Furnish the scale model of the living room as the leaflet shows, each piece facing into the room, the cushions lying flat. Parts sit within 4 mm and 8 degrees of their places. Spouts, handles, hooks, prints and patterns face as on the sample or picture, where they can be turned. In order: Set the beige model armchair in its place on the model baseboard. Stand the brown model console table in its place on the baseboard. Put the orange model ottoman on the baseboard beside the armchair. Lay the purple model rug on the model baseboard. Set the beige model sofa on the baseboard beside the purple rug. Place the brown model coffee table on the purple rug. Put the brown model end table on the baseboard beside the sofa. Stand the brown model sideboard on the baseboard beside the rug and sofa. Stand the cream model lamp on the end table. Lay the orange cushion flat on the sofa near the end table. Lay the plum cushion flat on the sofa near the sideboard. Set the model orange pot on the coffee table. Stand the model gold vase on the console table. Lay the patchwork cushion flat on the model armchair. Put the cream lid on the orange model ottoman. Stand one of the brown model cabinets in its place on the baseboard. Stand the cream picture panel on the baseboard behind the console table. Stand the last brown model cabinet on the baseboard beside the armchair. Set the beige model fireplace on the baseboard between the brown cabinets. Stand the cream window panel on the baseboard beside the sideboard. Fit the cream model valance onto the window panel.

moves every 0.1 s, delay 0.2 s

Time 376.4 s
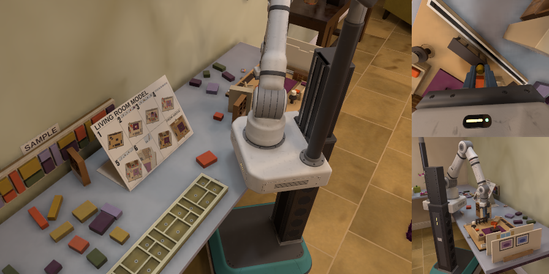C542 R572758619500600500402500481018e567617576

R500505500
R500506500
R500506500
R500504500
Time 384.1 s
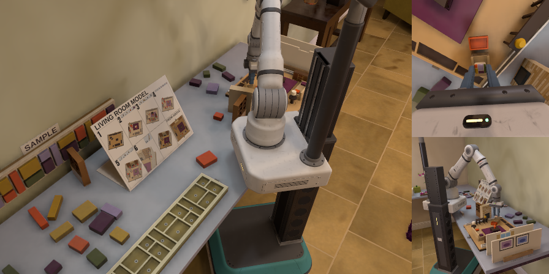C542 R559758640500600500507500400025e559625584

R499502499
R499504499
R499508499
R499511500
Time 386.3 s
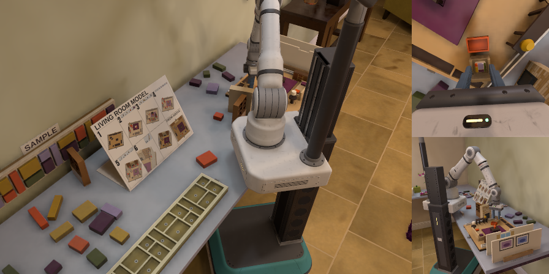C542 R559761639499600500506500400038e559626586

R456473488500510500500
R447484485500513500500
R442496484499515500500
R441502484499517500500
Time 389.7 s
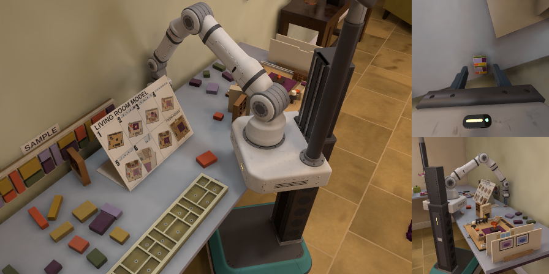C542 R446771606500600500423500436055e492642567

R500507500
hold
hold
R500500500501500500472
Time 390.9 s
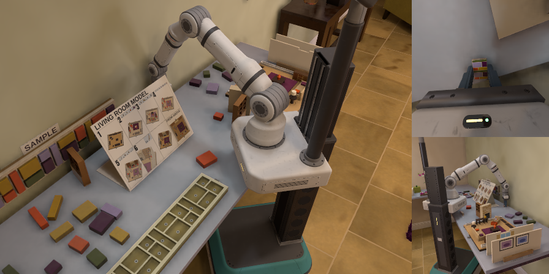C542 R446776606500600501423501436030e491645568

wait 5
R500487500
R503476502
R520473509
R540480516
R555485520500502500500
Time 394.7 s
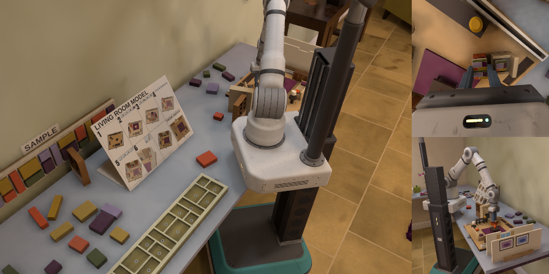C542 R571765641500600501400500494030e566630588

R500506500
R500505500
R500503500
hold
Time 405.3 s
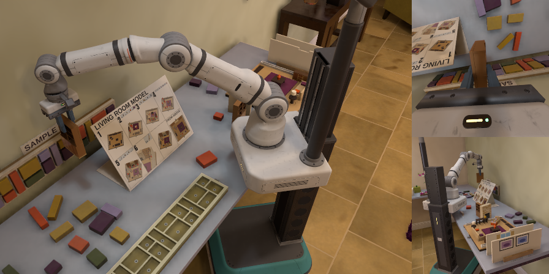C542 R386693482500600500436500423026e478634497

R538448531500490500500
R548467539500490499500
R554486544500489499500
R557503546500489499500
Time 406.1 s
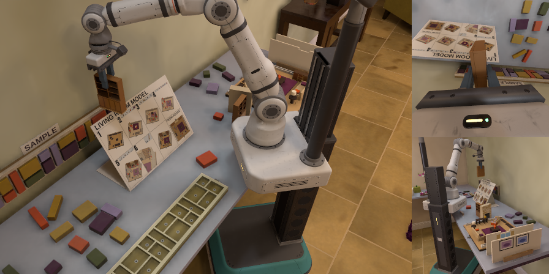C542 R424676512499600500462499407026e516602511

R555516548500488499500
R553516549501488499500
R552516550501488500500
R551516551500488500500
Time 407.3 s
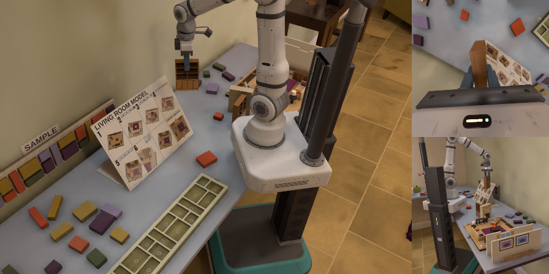C542 R483696573499600499510499401026e546594520

R537517565501488500500
R534517566501488500500
R533517567500489499500
R531517568500489499500
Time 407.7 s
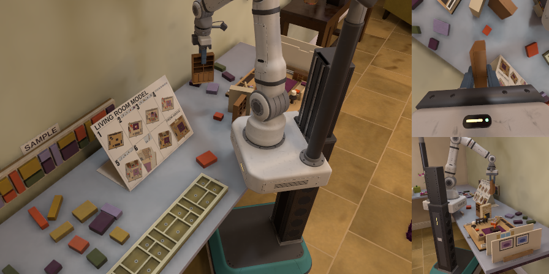C542 R499703598499600499527500404026e544596531

R529517569501489500500
R528517569501490500500
R527517570501490500500
R527518570501491500500
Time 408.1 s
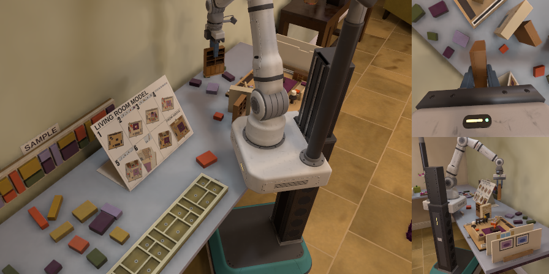C542 R513711629500600499544500410026e541604555

R527518570501491500500
R527518570501491500500
R527519569500492500500
R526521567500493500500
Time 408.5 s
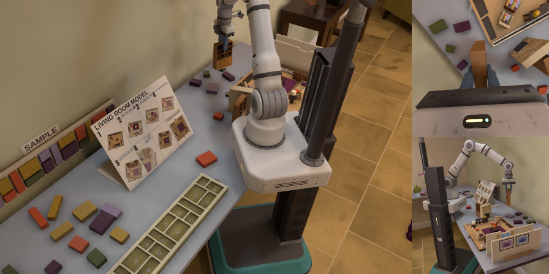C542 R523717653500600499554500416026e543614571

R524523562501493500500
R518523548501495500500
R512521532501497500500
R505513516
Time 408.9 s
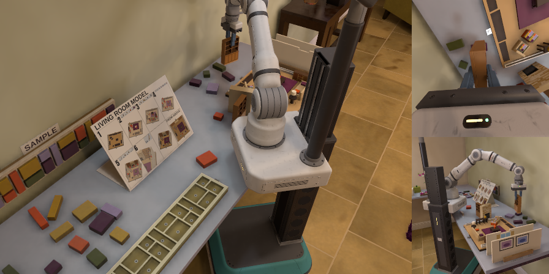C542 R534727680500600499563499422026e547638594

hold
hold
hold
hold
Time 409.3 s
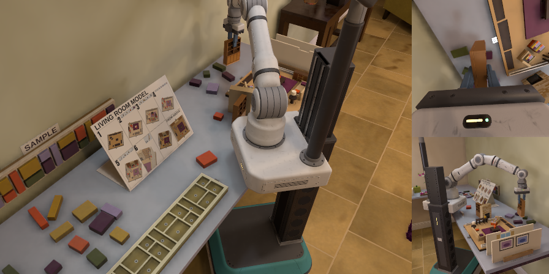C542 R536730684500600500564500423026e547643597

hold
R499500500
hold
hold
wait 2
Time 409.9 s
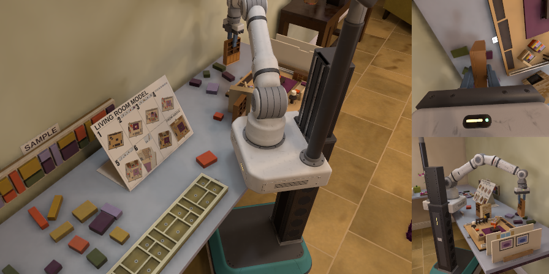C542 R535730684500600500564500423026e547643597

B497500501
B491500504
B484500507
B478500512
B472499517
B466499521
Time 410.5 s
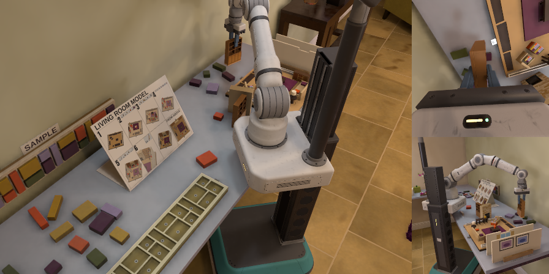C542 R538730685500600500564500423026e550643598

R499500500 B460499524
B455498526
R500499500500499500500 B451498529
R500499500 B449498531
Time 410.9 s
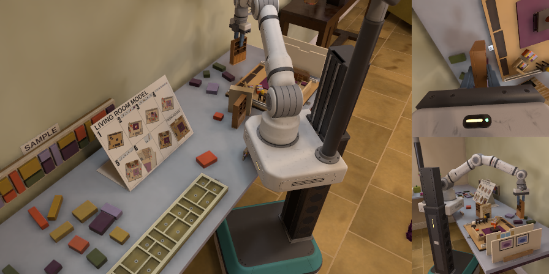C542 R545730686500600500566500425026e560643599

B447497531
B445497532
B444496531
B444496529
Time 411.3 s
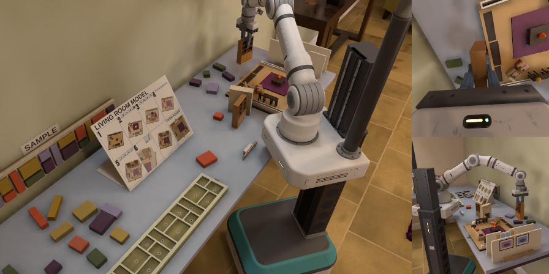C542 R554730688500600500572500430026e575643602

B446495527
B448495523
B451495518
R501500500 B454495513
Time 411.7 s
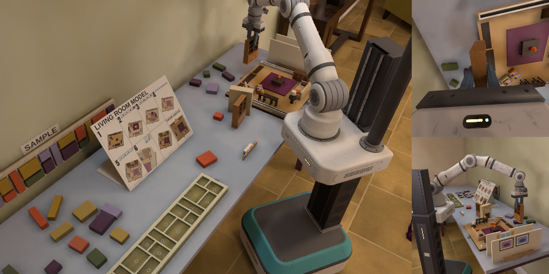C542 R563730689500600500578500437026e593643606

B459495510
B464495506
B469494502
R500499500 B475494498
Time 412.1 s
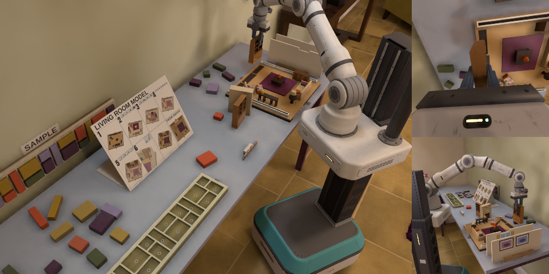C542 R569731691500600500582500442026e603643609

B481494495
B488494492
hold
hold
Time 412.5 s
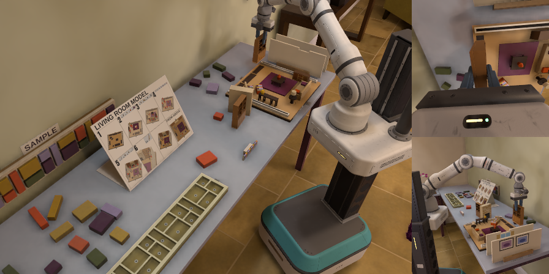C542 R575730693500600500583500445026e610643612

hold
hold
hold
hold
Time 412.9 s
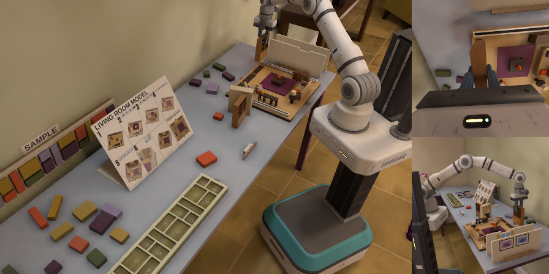C542 R577730694500600500583500444026e613643614

R499508500 B500500500
R498517500
R497527500
R496529499
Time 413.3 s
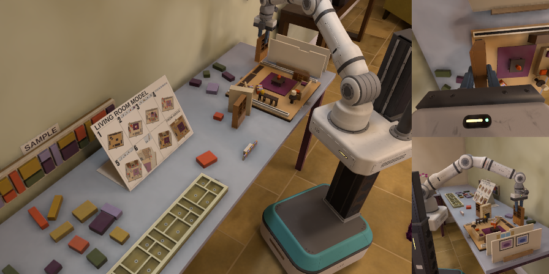C542 R577731694500600500583500444026e613643614

R495527499
R498520500500501500500
R499510500
hold
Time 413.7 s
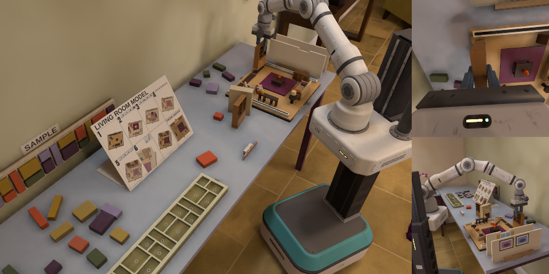C542 R576743694500600500583500444026e611649616

hold
hold
hold
hold
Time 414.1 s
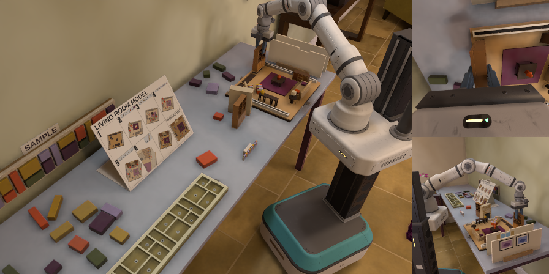C542 R575746694500600500582500443026e610650617

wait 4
R500501500501500500500
R500504499
R500505499
R500505500
R500505500
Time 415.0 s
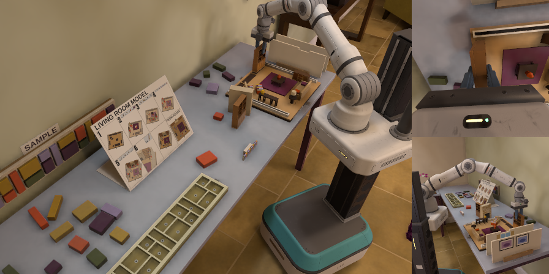C542 R575746694500600500582500443026e610650617

R500505500
hold
hold
hold
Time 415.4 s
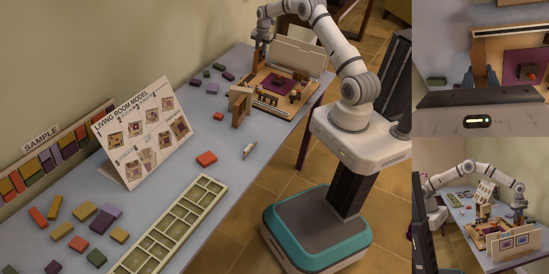C542 R575749694500600500582500443026e610651617

R500500499500500500512
hold
hold
hold
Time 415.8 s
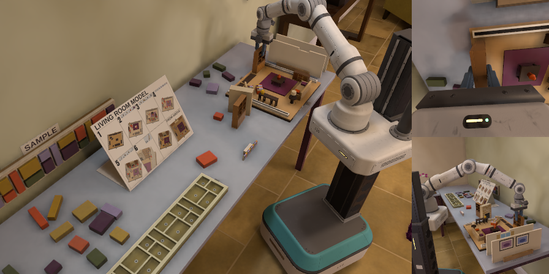C542 R575749694500600501582500443035e610651617

hold
hold
R500488500
R501474500
R504458501
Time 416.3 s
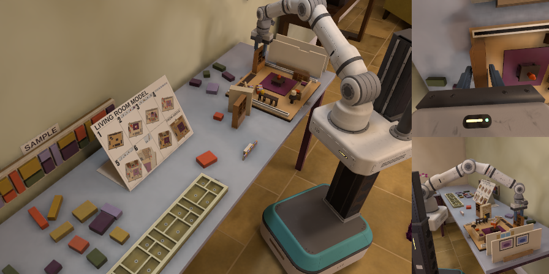C542 R575748694500600500582500443038e610650617

R508450503500502500494
R517446507500511500500
R527449510500521500500
R537463514500528500500
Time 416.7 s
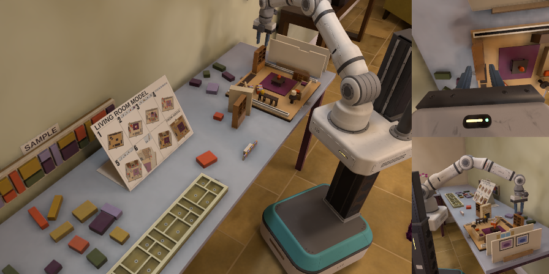C542 R579729695500600501579501439032e613642613

R543478516499530500500
R544493517499531500500
R544502517500532500500
R542509516500532499500
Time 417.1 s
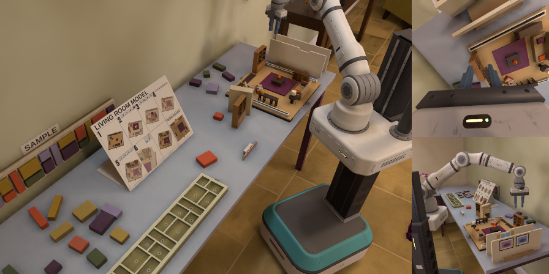C542 R595718701500600500548500412032e622639615

R541512515500532499500
R540515515500532500500
R541515515500532500500
R542517516500532500500
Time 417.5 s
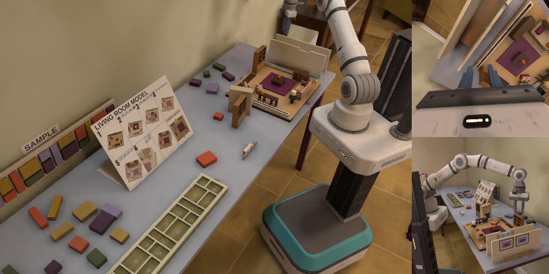C542 R612722708500600500503500400032e630643619

R543519516500531500500
R542521516500529500500
R539521515500525499500
R529521511500518499500
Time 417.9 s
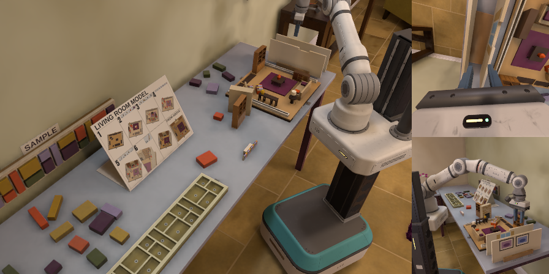C542 R630730714499600500460500408032e639651624

R518518507500511500500
R508510503501505500500
R503503501
hold
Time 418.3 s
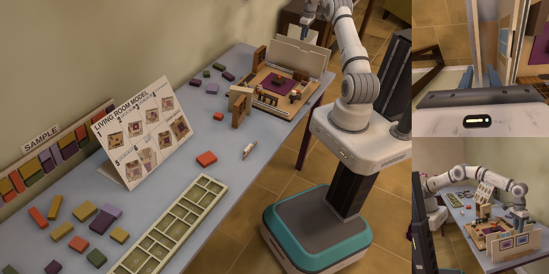C542 R639737718500600500444500417032e643658627

hold
R499503500
R499508499
R499515499499500500500
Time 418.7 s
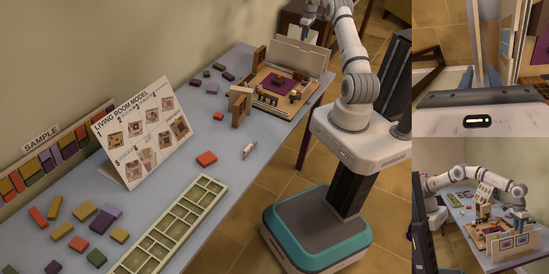C542 R639737718500600501444501417032e643657627

R500519500
R500521500
R500519500
R500518499
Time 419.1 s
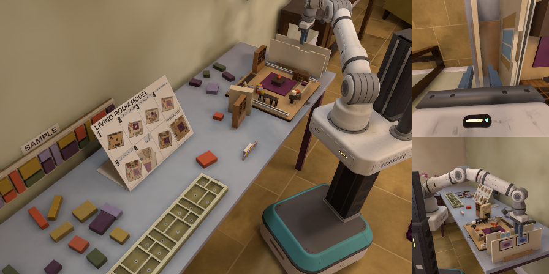C542 R639744718500600500444500417032e643661629

R500516500
R500514500
R500511500
R500506500
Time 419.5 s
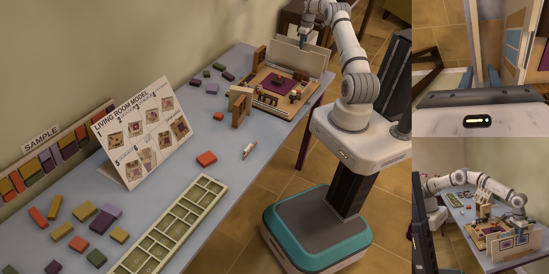C542 R639751718500600500444500417032e643664630

hold
hold
R500500500500500500468
hold
hold
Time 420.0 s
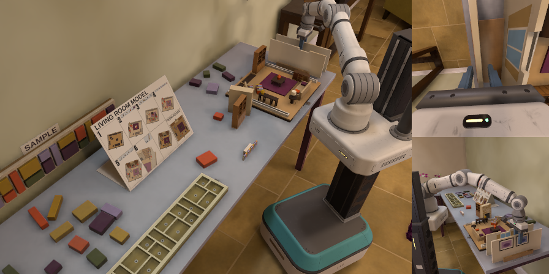C542 R639753718500600500444500417032e643665630

hold
hold
hold
hold
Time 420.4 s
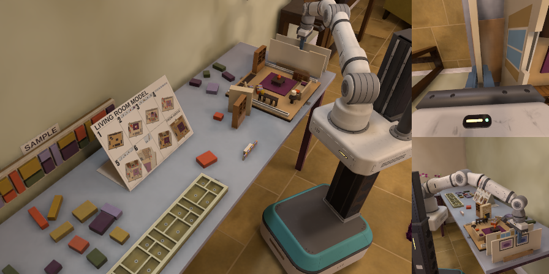C542 R639753718500600500444500417008e643665630

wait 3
R500488500
R500474500
R499456499
R498445498
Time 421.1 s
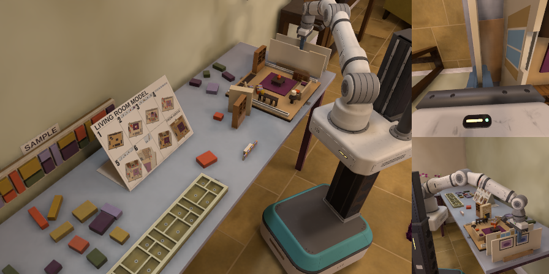C542 R639751718500600500444500417007e643665630

R495439494
R492439488
R486443479
R479450470
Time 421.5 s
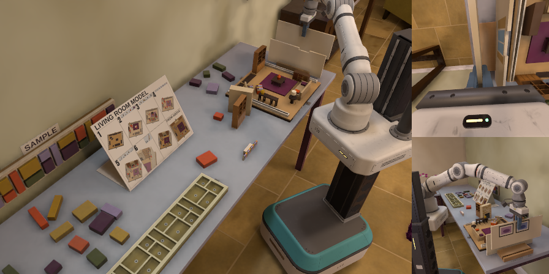C542 R637726715500600500444500417007e642650624

R472462460
R468474454
R466486450
R465495449
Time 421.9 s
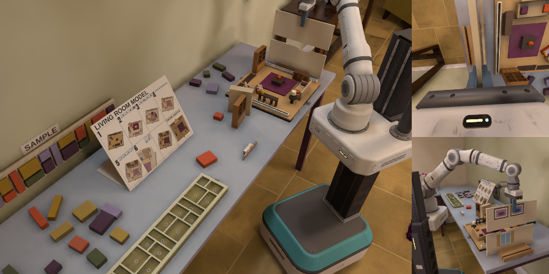C542 R628711703500600500444500417007e639634615

R464501448
R464503447
R464504447
R464504448
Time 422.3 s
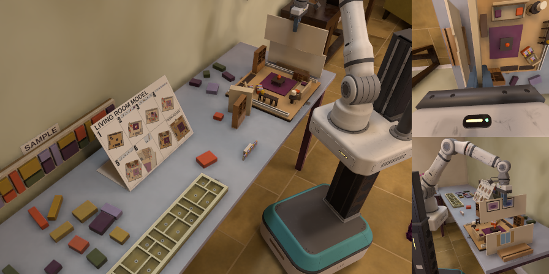C542 R612710679500600500444500417007e632616596

R464504449
R464504449500500500500
R465504448
R465504448
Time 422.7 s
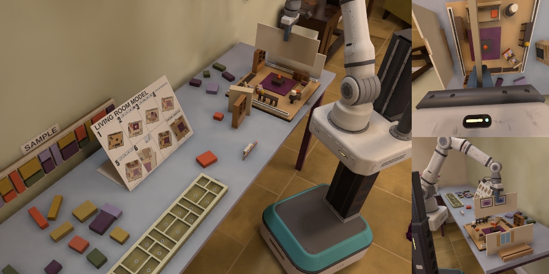C542 R599712660500600500444500417007e628609586

R465505448
R465508449
R465513450
R466519452
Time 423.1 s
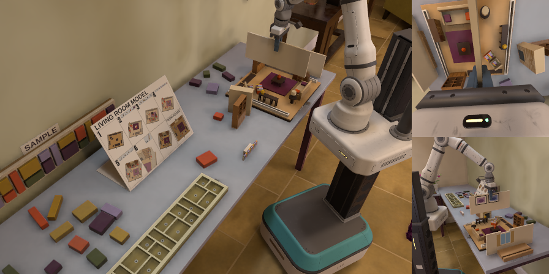C542 R585714639500600501444501417007e624604574

R470529456
R474538461
R481545471
R487547481
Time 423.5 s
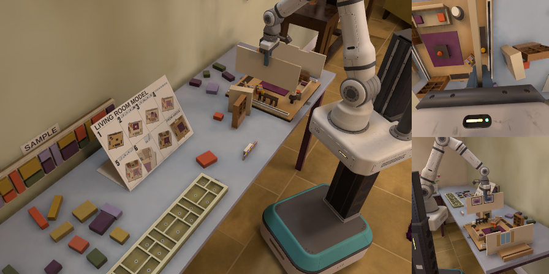C542 R570726618500600500444500417007e616604568

R493540491
R498529496
R500515499
hold
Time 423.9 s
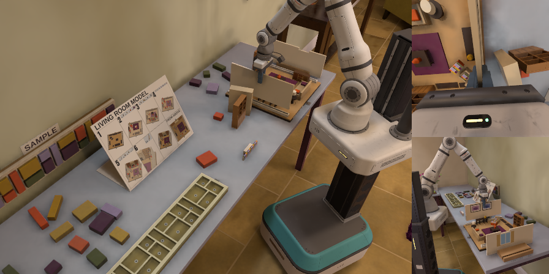C542 R567743613500600500444500417007e607610574

hold
hold
R500500501
R499502501
R499504501
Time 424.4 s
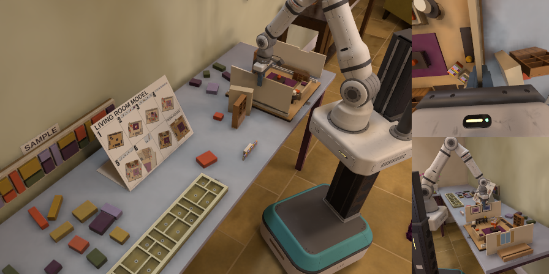C542 R567744613500600500444500417007e606611574

R500504500
R500505500
R500505500
R500505500
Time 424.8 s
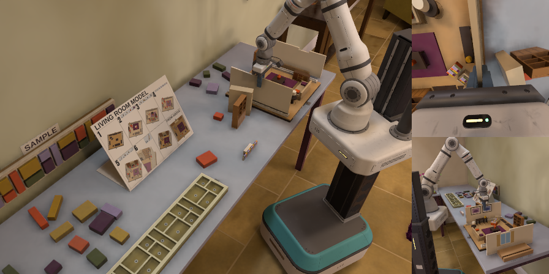C542 R566746613500600500444500417007e605612575

R500505500
R500505500
R500506500
R500506500
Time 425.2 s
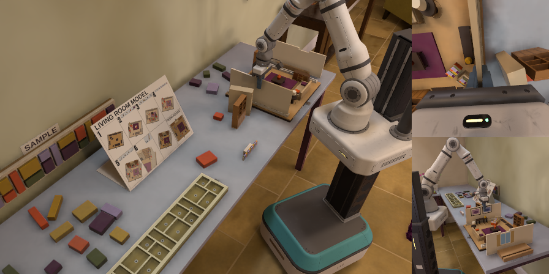C542 R566749613500600500444500417007e604613577

R500506500
R500506500
R500506500
R500506500
